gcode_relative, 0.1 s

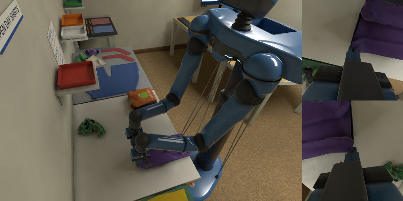R 532 -16 77, 12 5 -99, 99 1 12, 4. L 539 119 79, 13 -5 -99, -99 -1 -13, 4. Base. Camera 650 606 1023, -25 -69 -68, -95 32 3

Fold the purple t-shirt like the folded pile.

T1 G91 G1 X-9.7 Y-0.7 Z10.7 A0.0 B-2.2 C0.0 S0.0
T2 G91 G1 X-10.0 Y-0.4 Z10.4 A0.1 B-2.2 C0.0 S0.0
